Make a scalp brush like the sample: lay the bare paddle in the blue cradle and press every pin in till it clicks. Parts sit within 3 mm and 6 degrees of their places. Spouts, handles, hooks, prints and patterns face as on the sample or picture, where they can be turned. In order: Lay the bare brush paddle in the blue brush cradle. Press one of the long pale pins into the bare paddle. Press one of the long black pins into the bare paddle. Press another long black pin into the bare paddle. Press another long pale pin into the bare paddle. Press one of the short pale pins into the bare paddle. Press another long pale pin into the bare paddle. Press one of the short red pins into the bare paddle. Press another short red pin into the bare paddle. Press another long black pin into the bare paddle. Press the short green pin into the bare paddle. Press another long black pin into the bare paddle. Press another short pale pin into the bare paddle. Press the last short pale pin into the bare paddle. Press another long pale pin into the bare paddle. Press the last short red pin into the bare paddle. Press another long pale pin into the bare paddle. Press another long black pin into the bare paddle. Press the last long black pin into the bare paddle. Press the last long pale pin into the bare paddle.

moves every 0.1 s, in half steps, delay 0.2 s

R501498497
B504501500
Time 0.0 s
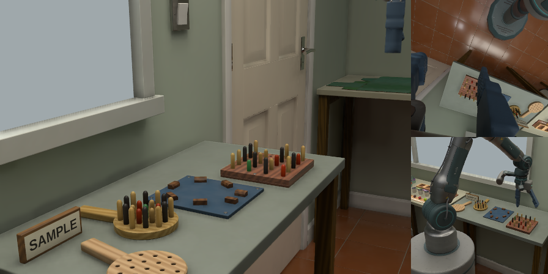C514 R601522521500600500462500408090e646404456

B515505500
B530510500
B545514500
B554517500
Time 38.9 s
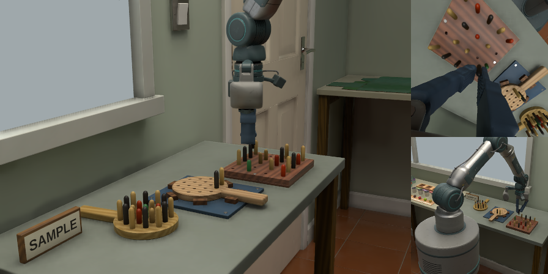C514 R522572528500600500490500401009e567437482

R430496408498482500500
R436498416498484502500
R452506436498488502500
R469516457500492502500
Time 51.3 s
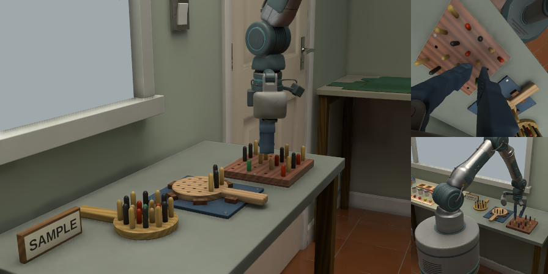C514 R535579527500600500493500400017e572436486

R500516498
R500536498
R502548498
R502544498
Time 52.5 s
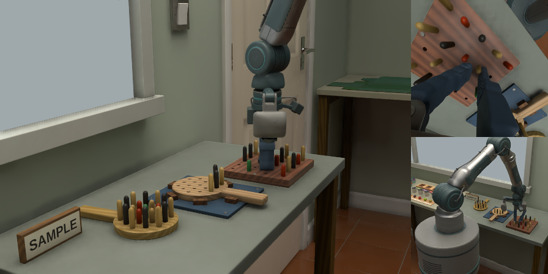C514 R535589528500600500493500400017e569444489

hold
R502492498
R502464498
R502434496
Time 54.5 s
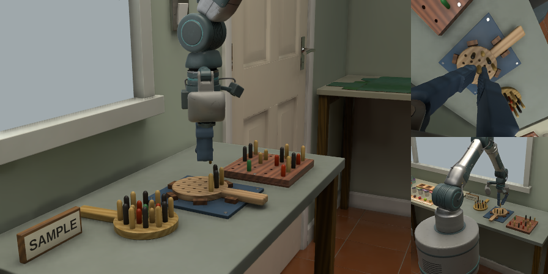C514 R499577499500600499506499400009e554442468

R504524500500500500500
hold
hold
hold
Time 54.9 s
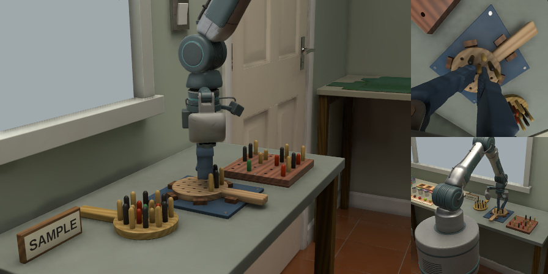C514 R500584499500600498506498400009e552446469

R500502498
R500506498
R502510496
R502508498
R502510498
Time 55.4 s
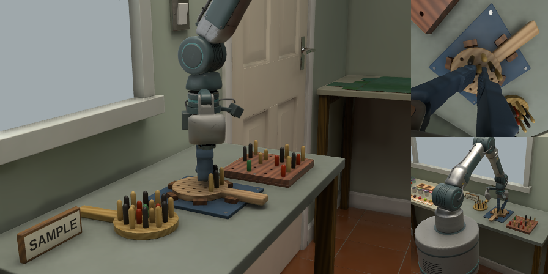C514 R499585499500600498506498400009e551446469

R502512498
R502516498
R502516498
hold
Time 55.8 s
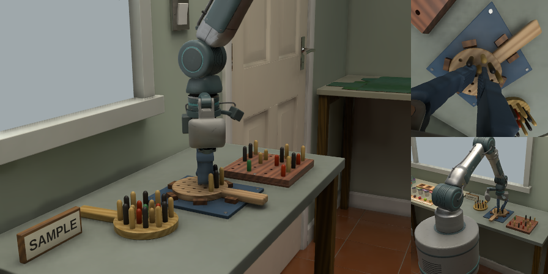C514 R500587499500600499506499400009e550448470

hold
R500504498
R500500498500500502510
R500498498500500502508
hold
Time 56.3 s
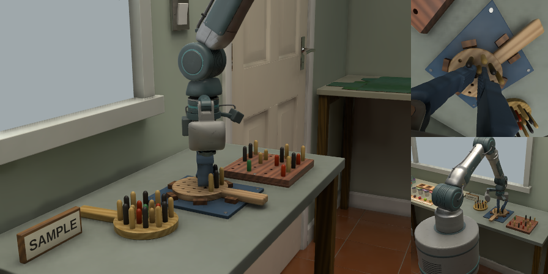C514 R500587499500600499506499400008e550448470

hold
R502494498
R502474496
R500452496
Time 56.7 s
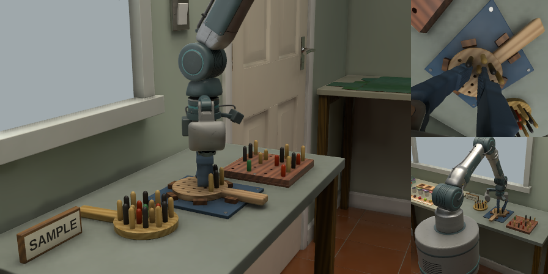C514 R499587498500600499506499400017e550448470

R502438500
R507442510500502500500
R520460537500508498500
R532478566500512498500
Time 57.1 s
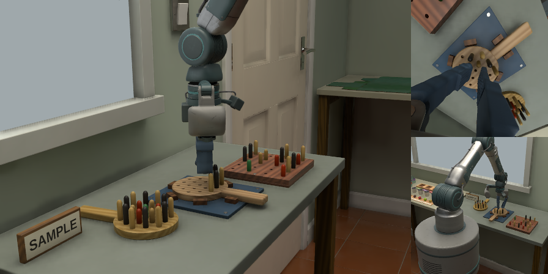C514 R500576500499600499505499400017e554441468

R542494586500516500500
R547496593500518500500
R549498594502518500500
R546498594502518500500
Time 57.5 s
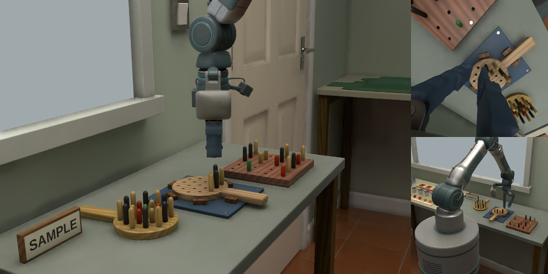C514 R507575514500600498495498400017e559441476

R545498593502518500500
R546496594502518500500
R547496592502518500500
R546498594502518500500
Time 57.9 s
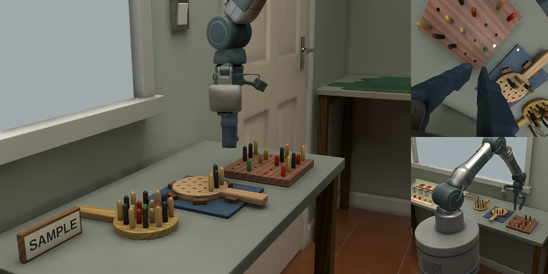C514 R516575533500600499483499402017e565444486

R545502593502518500500
R544506588502518500500
R536512573502514499500
R527514554502510499500
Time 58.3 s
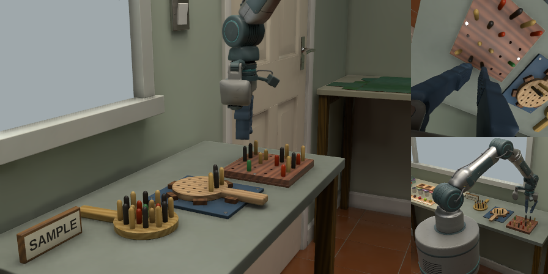C514 R525576552500600499470499404017e571450496

R515510527502506499500
R507502508
hold
hold
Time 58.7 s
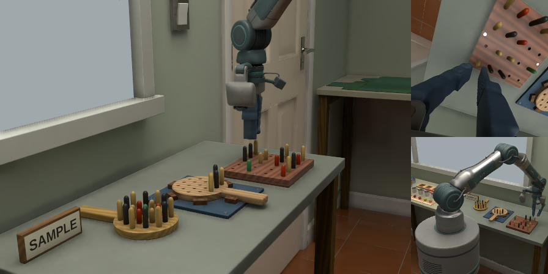C514 R529579560500600499466499406017e573454500

hold
R499516498
R499532496
R501544496
R501538497
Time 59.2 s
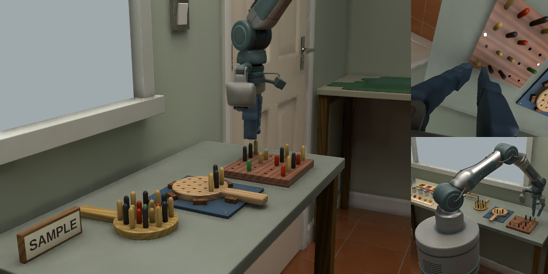C514 R529581560500600500466500406017e572457500

R504526499
R503510501
R503500501
hold
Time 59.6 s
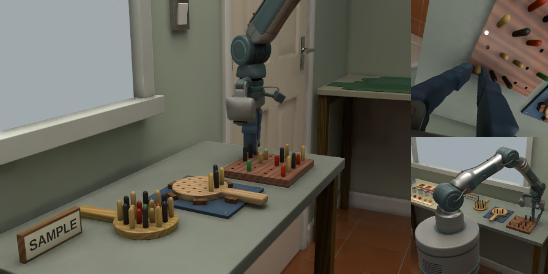C514 R529588560500600500466500406017e571461502

hold
R501496497502500499484
hold
hold
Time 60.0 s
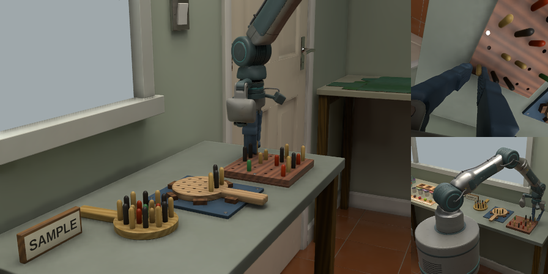C514 R529588560500600500466500406017e571461502

hold
R501492497
R501466497
R501438496
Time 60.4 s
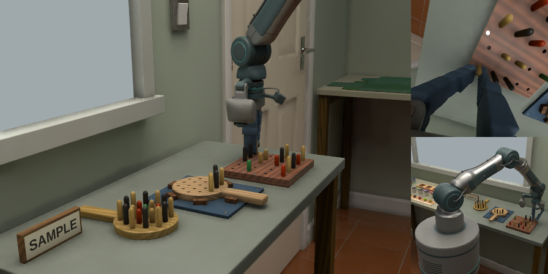C514 R529588560500600500466501406009e571460502

R497422492500498500500
R494430483500496500500
R479448459498490501500
R463468430498484501500
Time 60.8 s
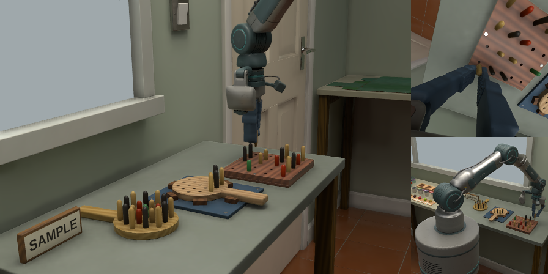C514 R528575559500600501467501406009e573452498

R449484407500480500500
R444494400500478500500
R443496397500478500500
R446498399498478500500
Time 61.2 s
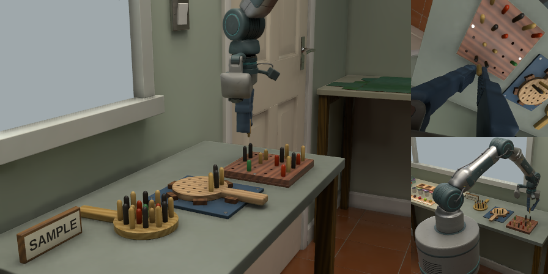C514 R521571546500600501477501403009e568445489

R446496398498478500500
R444498398498478500500
R445496403500478500500
R451498410498480500500
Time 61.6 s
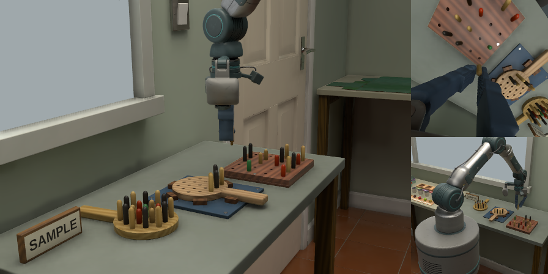C514 R508571524500600500494500400009e561441479

R465504433498484502500
R479516456498490502500
R491534478
R496546492
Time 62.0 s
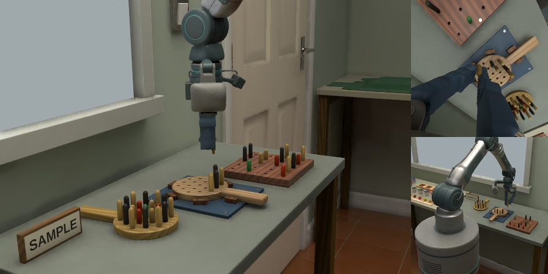C514 R500573510500600500506500400009e557441472

R502546498
R504538500
R504522498
hold
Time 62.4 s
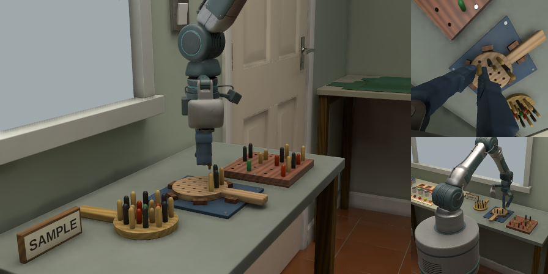C514 R499581509500600499506499400009e553447474

hold
hold
hold
R500498498
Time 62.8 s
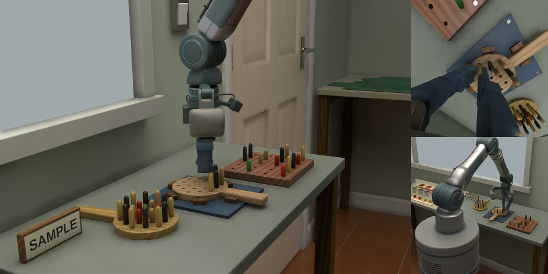C514 R499583509500600499506499400009e553448474

R500502498
R502504498
R502506498
R502508498
R502510498
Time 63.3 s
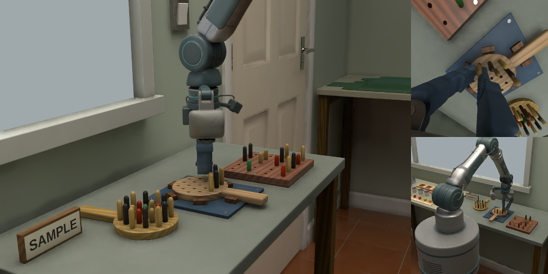C514 R499584509500600499506499400009e553448474

R502512498
R502516498
R502516498
R502514498
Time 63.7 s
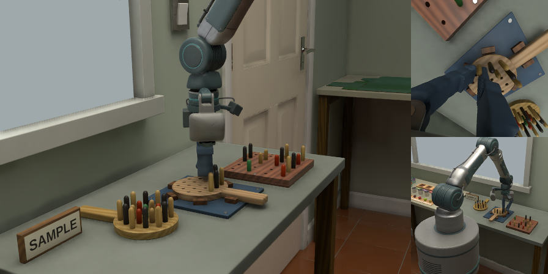C514 R499586509500600499506499400008e552450474

hold
R502508498500500500500
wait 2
R502504498
R500498498500500500510
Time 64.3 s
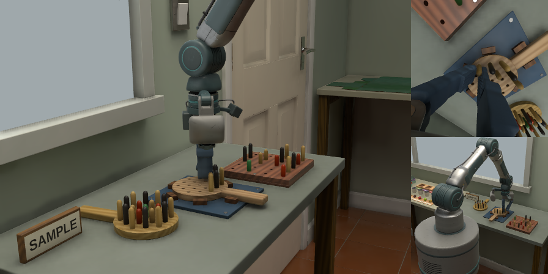C514 R499587509500600500506500400008e552450474

R500498498500500500508
hold
R502496498
R502492498
R502474496
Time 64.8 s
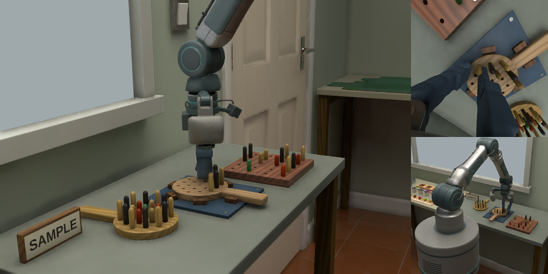C514 R499587508500600500506500400017e552450474

R502456496
R506444496
R516446499
R548462505500504500500
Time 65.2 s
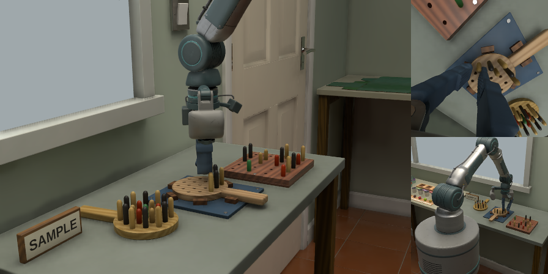C514 R499581508500600500506500400017e554445473

R583480513500508500500
R609494516500510500500
R615498518500510500500
R618502516500512500500
